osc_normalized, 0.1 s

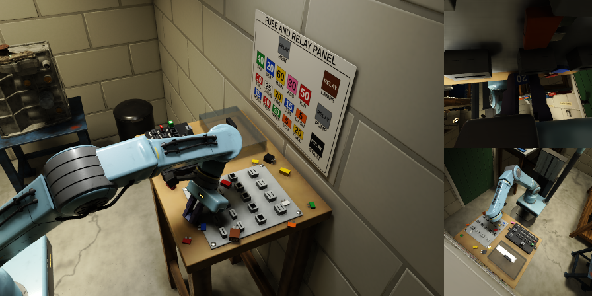R 562 -41 867, -54 -19 -82, 33 -94 0, 14. Base. Camera 425 -567 1509, 31 71 -63, 92 -40 0

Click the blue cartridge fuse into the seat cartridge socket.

[-0.005, 0.003, 0.043, -0.007, 0.019, 0.027, 1.00, 0.000, 0.000, 0.000]
